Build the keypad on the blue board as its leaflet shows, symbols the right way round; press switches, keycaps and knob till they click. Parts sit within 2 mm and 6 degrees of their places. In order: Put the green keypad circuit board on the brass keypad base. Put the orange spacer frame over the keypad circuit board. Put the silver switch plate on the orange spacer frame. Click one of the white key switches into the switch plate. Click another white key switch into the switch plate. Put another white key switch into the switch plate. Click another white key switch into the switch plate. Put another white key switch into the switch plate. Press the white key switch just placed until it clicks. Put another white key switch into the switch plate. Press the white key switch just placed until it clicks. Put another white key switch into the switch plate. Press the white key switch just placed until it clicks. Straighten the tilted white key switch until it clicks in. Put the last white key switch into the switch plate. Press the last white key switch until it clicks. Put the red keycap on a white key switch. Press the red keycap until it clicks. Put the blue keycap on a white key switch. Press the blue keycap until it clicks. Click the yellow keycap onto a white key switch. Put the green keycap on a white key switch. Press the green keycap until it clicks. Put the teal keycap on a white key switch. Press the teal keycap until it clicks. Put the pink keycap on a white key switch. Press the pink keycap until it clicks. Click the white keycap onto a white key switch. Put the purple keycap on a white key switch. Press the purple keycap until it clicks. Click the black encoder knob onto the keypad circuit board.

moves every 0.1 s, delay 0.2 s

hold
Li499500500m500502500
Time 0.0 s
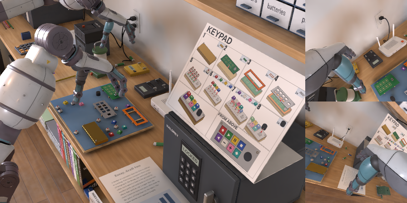C535 R456672501500600500592500540119t521486652i530630654m506630655e375692428 L460694642501600500408501460119t522514652i530370654m506370654e370666724

Li497500500m500524498
Li495500500m500553482
Li493500499m502566454
Lm503549449
Lm502522463
hold
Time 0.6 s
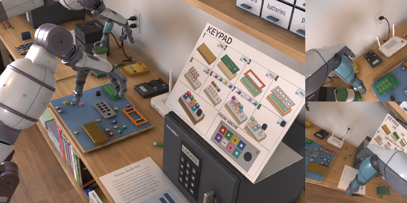C535 R456672501500600500592500540119t521486652i530630654m506630655e375692428 L460694642501600500408501460090t522514652i523373654m507434623e370666724

Lm500502492
Li500501500m500500494
L500503498500502500500t500497501i500504501
L500507495500505500500t500493501i500506500
L501514490500512500500t500490501i499506499
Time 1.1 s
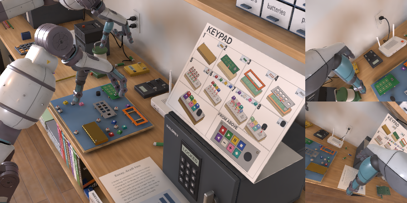C535 R456672501500600500592500540119t521486652i530630654m506630655e375692428 L460694641501600500408501461080t522513652i522379655m508446593e370666724

L503521483500519500500t499489501i499507499
L503527476499526500500t500490500i500508499
L504533469499532500500t500490500i500509500e500524500
L504536465499536500500t500489500i500510496e501525499
L505538464499537500500t500491499i501510490e504527496
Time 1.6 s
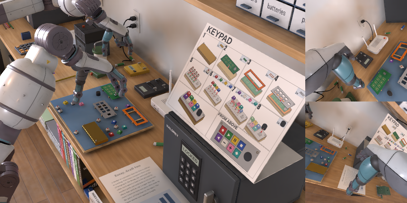C535 R456672501500600500592500540119t521486652i530630654m506630655e375692428 L461704633500600500400500493061t521499653i522390655m508446593e370673724

L504539468499537500500t500490493i500505494e504529495
L504537474498537500500t501491489i501503493e503529494
L502533482498534499500t501493499i500506499m500500499e502526494
L501530489498529499500t499505506i500501498m501500500e502522495
L501523495498521500500t499504504i500500498
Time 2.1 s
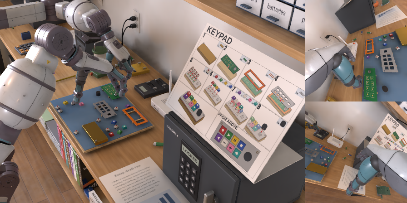C535 R456672501500600500592500540119t521486652i530630654m506630655e375692428 L463724616500600501418499558038t522482646i522402645m508446593e373686721

L501515498499513500500t500499494i500498498
L501508500499507500500t500492493i500503500
Lt501486495i501510499m500500496
Lt501500496i500499500m499500500
Lt500499500i500501499m499500499
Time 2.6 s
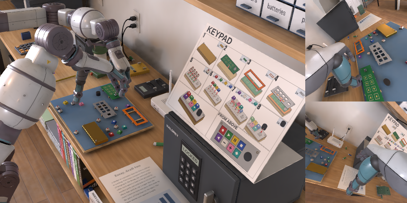C535 R456672501500600500592500540119t521486652i530630654m506630655e375692428 L464733614500600500438500579034t522480646i523405644m509446593e373694719

Lt500497500i500504499m500500497
L499501499t500502500i500498500m500500501
L498501499t500504497i499495500
L496503498501500500500t500506497
L494506497
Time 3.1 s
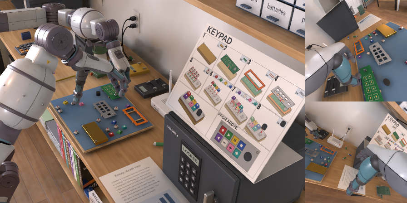C535 R456672501500600500592500540119t521486652i530630654m506630655e375692428 L463733614500600499438501579032t522478643i523406643m508446592e373694719

L493510496
L494514497
L496515498
L498516499
L499515499
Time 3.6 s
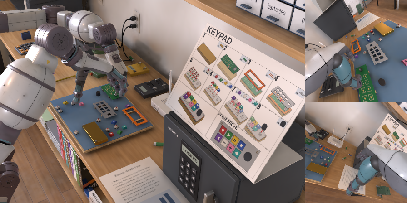C535 R456672501500600500592500540119t521486652i530630654m506630655e375692428 L460738612500600500438500578036t522481641i523403643m508446592e372696720

L499515500
L499511500e498503500
L500508500e498502501
hold
L500503500t500500501
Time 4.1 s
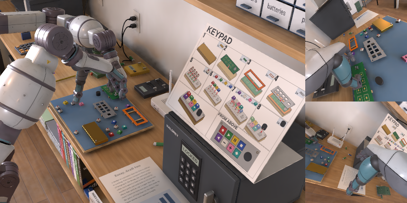C535 R456671501500600500592500540119t521486652i530630654m506630655e375692428 L460745612500600500438500579036t522481641i523403643m508446592e371700719

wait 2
Lt501500500
L500500500t502496494i501503494
L500498500t502495492i502504492
Li501504493
Lt501497497i501504498
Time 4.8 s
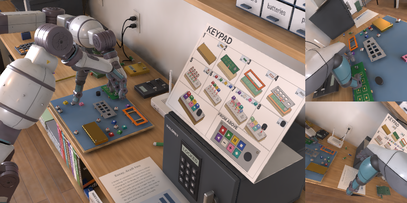C535 R456672501500600500592500540119t521486652i530630654m506630655e375692428 L460745612500600501438500579031t524477636i524406638m508446592e371700719

L500500500t500497499i500505500
L500502500i501505500
L500503500t500498500i501505500
L500504500t500497500i500505500
L500503500t500496500i500505500
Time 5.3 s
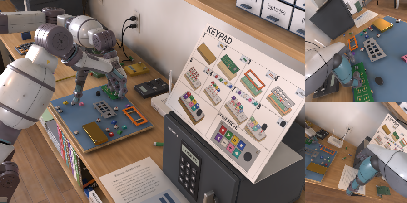C535 R456672501500600500592500540119t521486652i530630654m506630655e375692428 L460745612500600500438500579024t524473633i525412635m508446592e371700719

L500503500t500496500i500505500
Lt500496500i501505500
Lt500497500i501505500
Lt500497500i501505500
Lt500497500i500505500
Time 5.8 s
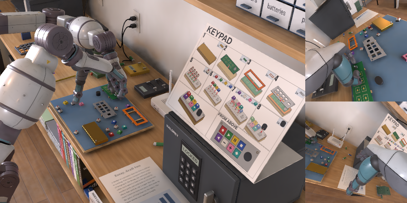C535 R456672501500600500592500540119t521486652i530630654m506630655e375692428 L460747612500600500438500579015t524468633i526420635m508446592e371701719

Lt500496500i500505500
Lt500496500i500505500
Lt500496500i501505500
Lt500496500i501505500
Lt500496500i501505500
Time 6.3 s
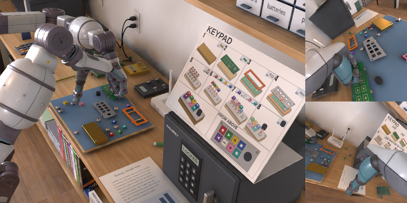C535 R456672501500600500592500540119t521486652i530630654m506630655e375692428 L460747612500600500438500579005t524462633i527428636m508446592e371701719

Lt500495500i500505500
Lt500495500
Lt500499499i500502499
Lt501496497i501505496m500500498
Lt501493496i502508494m500501496
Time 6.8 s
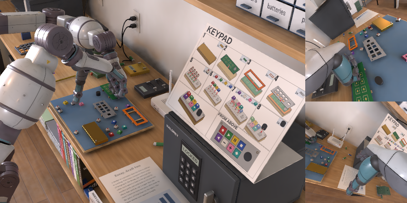C535 R456672501500600500592500540119t521486652i530630654m506630655e375692428 L460746612500600500438500579000t524458634i527432637m508446592e371701719

L500499500t501492496i502508495
L500497500t501490496i502509495m500500496
L500496499500503500500m500500496
L499495497500506500500m500500496
L497492493500510500500m500500496
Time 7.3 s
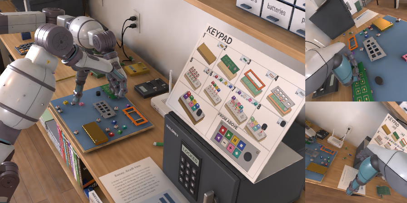C535 R456672501500600500592500540119t521486652i530630654m506630655e375692428 L460746612500600500438500579000t524459633i528432636m508446588e371701719

L496489490500515500500
L495487486500521500500i501510495m500500496e512495489
L493487484500525501500e516495485
L493487482500528501500m500499497e518497481
L493489481500529501500e520500477
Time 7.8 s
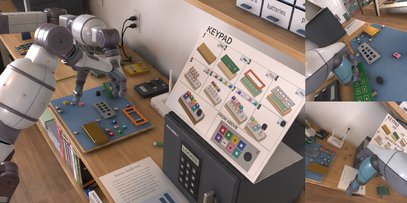C535 R456672501500600500592500540119t521486652i530630654m506630655e375692428 L458741607501600500463500593000t524459634i527432636m508446582e375700716

L493492481500529501500e520500475
L492496482500529501500m500499499e520500474
L492497482500529501500
L492499481500529501500
L492500481500529500500
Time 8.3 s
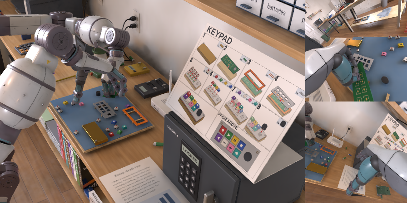C535 R456672501500600500592500540119t521486652i530630654m506630655e375692428 L453736596500600500521500598000t524459634i527433637m508444579e387700701

L492501481501529500500e520496467
L493500481501529500500e520493466
L493500481501529501500e519493464
L492500481501529501500e518494463
L492500481501529500500e517490464
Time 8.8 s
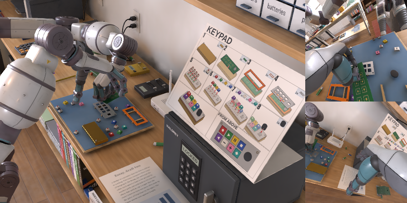C535 R456672501500600500592500540119t521486652i530630654m506630655e375692428 L449736587501600499565501576000t524459634i527433637m508444579e395699688

L492500481501529500500e517476467
L492500481501529500500e517460468
L492499482501528500500e515455468
L492500482501528500500e512469466
L492500482501529500500e509483465
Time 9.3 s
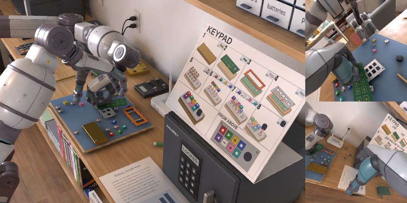C535 R456672501500600500592500540119t521486652i530630654m506630655e375692428 L445736577500600499595501532000t524459634i527433637m508444579e404689670

L492500481501529499500e508479465
L493499481501528499500e506478466
L492499482500528500500e505486467
L492500482500529500500e504492468
L492501482501529499500e502494472
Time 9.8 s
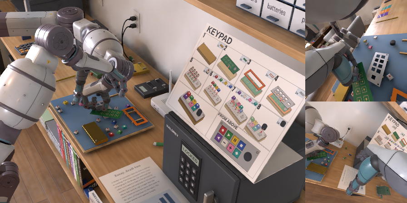C535 R456672501500600500592500540119t521486652i530630654m506630655e375692428 L440736567500600500598500479000t524459634i527433637m508444579e408676652

L492502481501528499500e501491473
L492503482500526500500e501486473
L493506485500523500500e500486478
L495507488500518499500e500492483
L497506493500512499500e500497490
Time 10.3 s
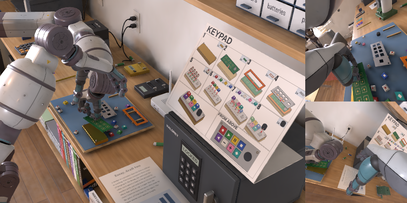C535 R456672501500600500592500540119t521486652i530630654m506630655e375692428 L436738557499600500571500430000t524459634i527433637m508444579e409669634

L498504496500507500500
L499502498500503500500
L500501499500501499500
hold
hold
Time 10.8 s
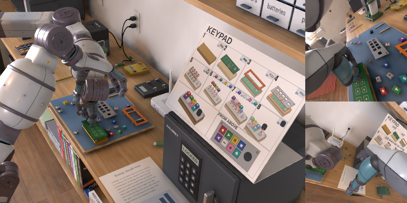C535 R456672501500600500592500540119t521486652i530630654m506630655e375692428 L435740555500600500562500422000t524459634i527433637m508444579e409669631

L500500500500500499500
L500500500501500498500
L501500501503501497500
L501500501504501496500
L500501500503500496500
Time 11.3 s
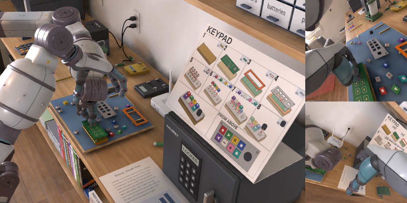C535 R456672501500600500592500540119t521486652i530630654m506630655e375692428 L435740555502600501562500421000t524459634i527433637m508444579e409668631

L500503500502500497500
L500504500
L500504500
L500504500
L500504500
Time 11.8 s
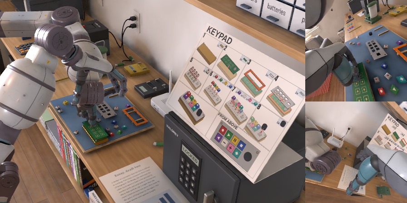C535 R456672501500600500592500540119t521486652i530630654m506630655e375692428 L435741555507600505561500421000t524459634i527433637m508444579e409667630

L500504500
L500504500
L500503501e501506500
L500502501e501506500
hold
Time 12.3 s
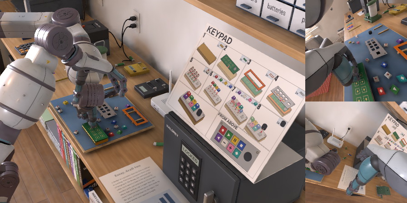C535 R456672501500600500592500540119t521486652i530630654m506630655e375692428 L435743555507600505561500421000t524459634i527433637m508444579e409669629

hold
Lt501491496i502510493
hold
Lt501493497i502508495
Lt500498499i500503499
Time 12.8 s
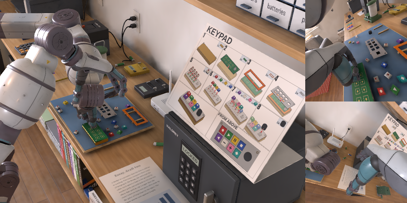C535 R456672501500600500592500540119t521486652i530630654m506630655e375692428 L435744556507600505561500421000t524459634i527433636m508444579e409670630

L500499500t500501500i500499500
hold
L500498500t500501500i500498500
L500497500t500502500
L500497500t500503500i499495500m500501503
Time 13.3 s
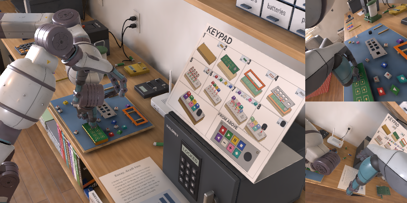C535 R456672501500600500592500540119t521486652i530630654m506630655e375692428 L435744556507600505561500421001t524459634i527432636m508444579e409670630

L501496500500497500500t501506499i499491499m500501508
L503495501500492500500t501508500i499489499m500502509e500496499
L506493503500484500500t501510500i499489499m500501509
L509491504500476500500t500509500i499489500m500500506
L511491505499469501500t499510504i498489500m500499504e501505508
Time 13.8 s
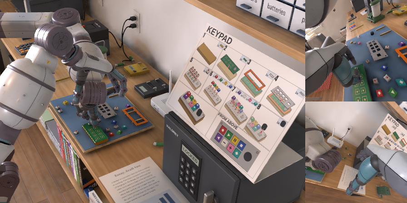C535 R456672501500600500592500540119t521486652i530630654m506630655e375692428 L437741556507600506571500429015t524468633i526420635m508446588e409669630

L513492506499464501500t497511510i498489503
L514493507499462501500t497509512i498492506m500500501
L514495508499461500500t497505507i499495506m500500501e500507523
L514497508499461500500t499501502i499497505e499504527
L514499508499461500500t500499498e498506531
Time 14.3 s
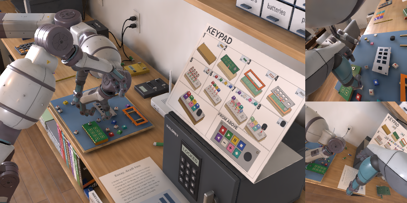C535 R456672501500600500592500540119t521486652i530630654m506630655e375692428 L443737559501600508599500487037t521483645i523404641m508446592e409673638

L514501508498461500500t501498497e497507536
L514500508498461500500t502499497e495505540
L513500508498461499500e495510541
L513500507498461499500e491518545
L513500508498461499500e489514546
